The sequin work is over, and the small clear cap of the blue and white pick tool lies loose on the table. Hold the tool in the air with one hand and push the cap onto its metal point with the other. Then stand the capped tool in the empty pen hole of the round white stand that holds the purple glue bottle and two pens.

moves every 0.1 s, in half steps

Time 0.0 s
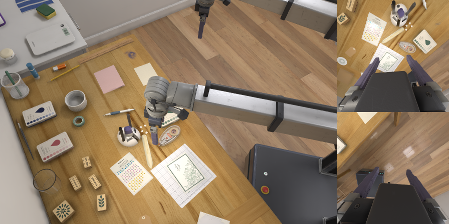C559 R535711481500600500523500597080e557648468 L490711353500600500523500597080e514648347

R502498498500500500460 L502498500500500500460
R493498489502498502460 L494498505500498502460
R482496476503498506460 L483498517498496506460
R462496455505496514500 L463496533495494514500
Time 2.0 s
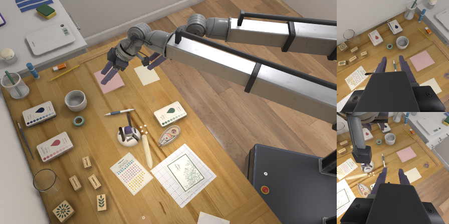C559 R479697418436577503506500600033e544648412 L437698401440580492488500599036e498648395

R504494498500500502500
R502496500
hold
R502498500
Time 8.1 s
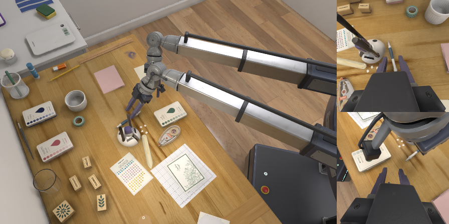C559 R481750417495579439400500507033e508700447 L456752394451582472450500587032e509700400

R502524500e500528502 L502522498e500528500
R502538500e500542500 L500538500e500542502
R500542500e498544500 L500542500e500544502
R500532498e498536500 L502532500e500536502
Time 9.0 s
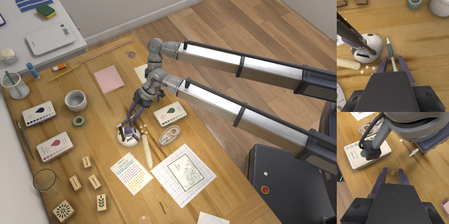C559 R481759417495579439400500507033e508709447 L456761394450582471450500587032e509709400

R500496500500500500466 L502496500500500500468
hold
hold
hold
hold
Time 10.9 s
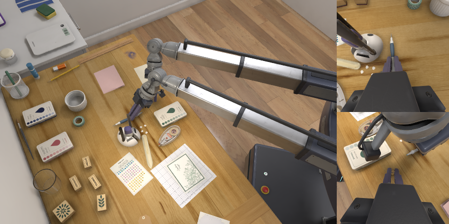C559 R481759416495579438400500507008e508709447 L456761394450582471450500587008e509709400

R502460500e500464500 L502460498e500464500
R502450498e500458502 L500450500e502458502
R502440498e500454506 L500440500e504454502
R502436498e500452506 L502436500e506452504
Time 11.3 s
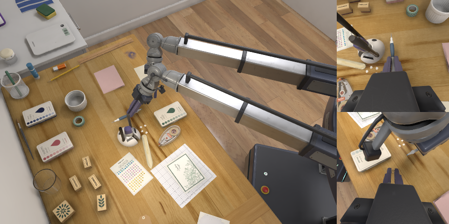C559 R481750416495578438400500507008e508700448 L456752394450582471450500587008e509700400

R502438500e500454506 L502438498e506454502
R500440500e498454504 L502440498e502454500
R500442500e498452502 L500442498e500452500
R502442498e500454502 L502440500e502454500
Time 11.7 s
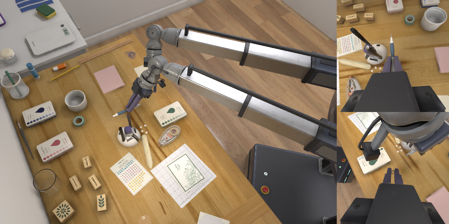C559 R481739417495577437400500507008e508690448 L456741394449581471450500587008e510690400

R502444498e500454500 L502442500e500454500
R502442498e500452500 L502442500e502452500
R502442498e500452500 L500442498e500452500
R502440498e500452502 L500440498e500452500
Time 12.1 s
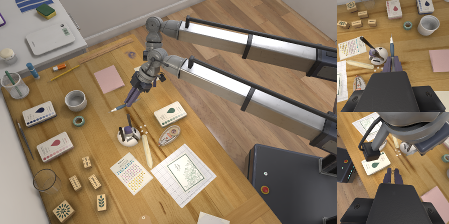C559 R481729416495578437400500507008e508680448 L456731394449581471450500587008e510680400

R502444498e500454500 L502442498e500454500
R502444498e500452500 L502444498e500452500
R502450498e498454498 L502450498e498454498
R502460500e498458496 L502460498e494458498
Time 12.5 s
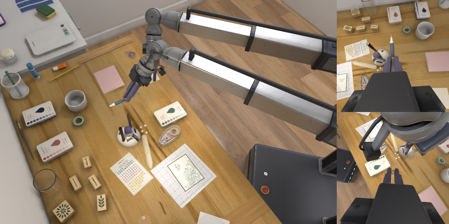C559 R481720416495578437400500507008e508670448 L456723394449581471450500587008e510670400

R502474498e498474496 L502474500e496474498
hold
hold
hold
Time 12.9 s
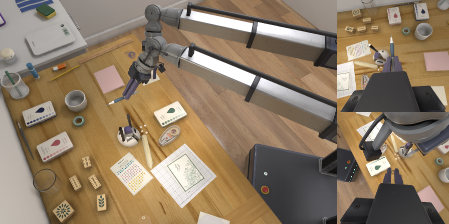C559 R481717416495579439400500507008e508667447 L456719394450582472450500587008e509667400

hold
R502492498496506496500 L509490491494506503500
R503486492493512491500 L515482483487514507500
R504478480485518485500 L529470470477524510500
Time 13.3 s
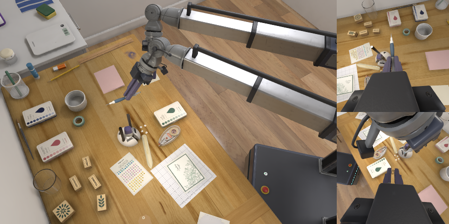C559 R481715415495577436401504513008e509667448 L458717392446579470456503590008e512667399

R507470468480524478500 L540458457467530513500
R506460454474528470500 L551446444456538516500
R506452446471532463500 L559434437450542518500
R505446440469532459500 L564428433446544518500
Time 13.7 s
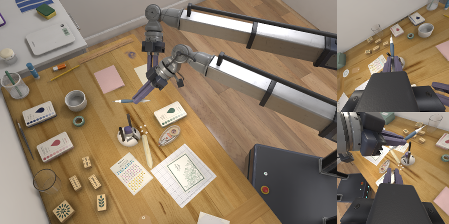C559 R482708406496565424409530529008e509667447 L468706381429562465479529594008e531667391

R505442438467530457500 L566424433444540517500
R505438438466526455500 L568422433440538517500
R505434436464524453500 L570420434438536519500
R505430436464520449500 L570420436438534517500
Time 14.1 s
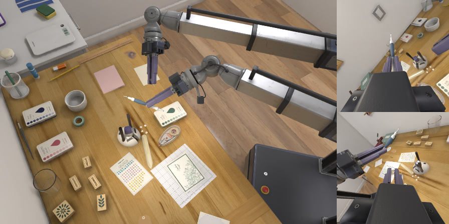C559 R483696394499546411430563533008e508667443 L481691368414538466498563577008e554667378

R504426430464518447500 L570420434437532515500
R504422428466514445500 L570422434437530515500
R506420426465510443500 L572426432435528515500
R508418422467504441500 L574430434433526513500
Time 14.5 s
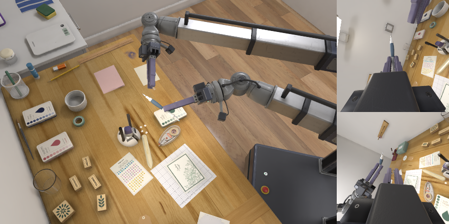C559 R483681379504522403464591519008e506667435 L496677354405515474503591541008e575667361

R511418421469498441500 L571436438433522511500
R512424423470496445500 L565446443439518509500
R514436431476494454500 L552458452449514508500
R520460447486496473500 L530474472470508504500
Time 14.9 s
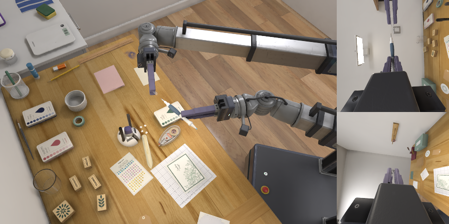C559 R486668364511501401498600501008e503667423 L507668343402501482500600502008e591667346

R525482464495498490500
R520494482 L502496500
R509496493500500500500
hold
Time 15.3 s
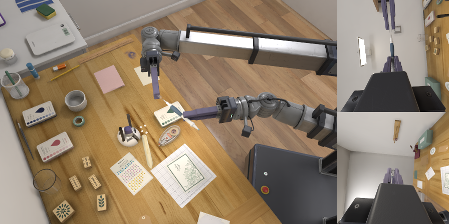C559 R488667361512499401500600499008e506667419 L508667343402500483500600500008e593667344

hold
R502498500 L502498500500500500500
hold
hold
R502498502 L504496500
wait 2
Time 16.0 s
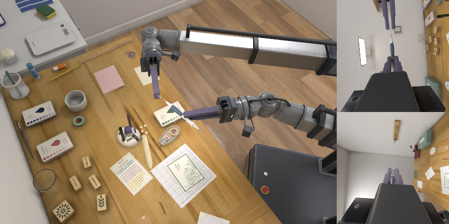C559 R489667361512500401500600500008e506667419 L508667343402500483500600500008e593667344

hold
R504498498
R508498495
R513498489
R515496485
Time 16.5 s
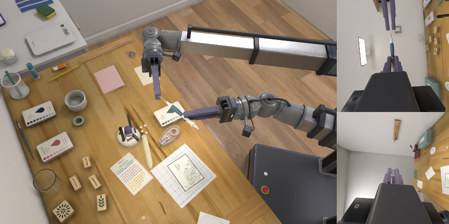C559 R490667360512500401500600500008e507667418 L508667343402500483500600500008e593667344

R517496485
R517498485
R517498485
R517498483
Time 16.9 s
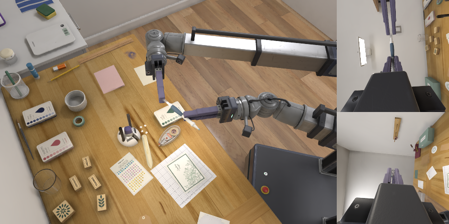C559 R493667357512500401500600500008e511667415 L508667343402500483500600500008e593667344

R517496483
R517498483
R517498485
R519498486
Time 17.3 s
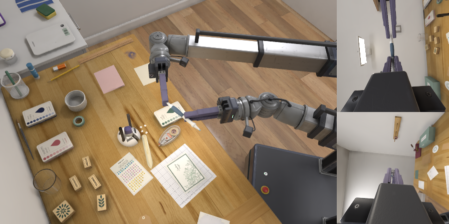C559 R495667354511500401500600500008e514667413 L509667342402500482500600500008e593667344

R517498485
R513498489
R504498496
R498498504
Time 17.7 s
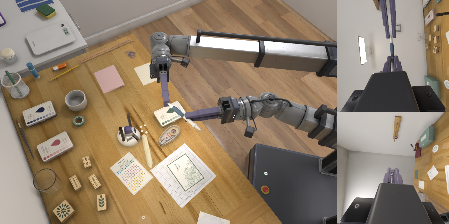C559 R496667354511500401500600500008e514667413 L509667342402500482500600500008e594667344

R494498505
R494498505
R496498504
hold
